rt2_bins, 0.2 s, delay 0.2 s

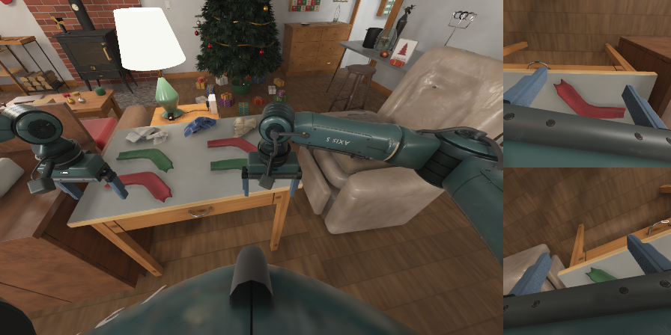R 413 -48 959, 0 0 -100, 0 100 0, 110. L 402 395 962, 0 0 -100, 0 100 0, 110. Base. Head 0 45. Camera 110 -1 1351, 71 0 -71, 0 -100 0

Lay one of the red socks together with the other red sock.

0 128 128 128 128 128 128 0 128 128 128 128 128 128 0 174 132 137 128 128
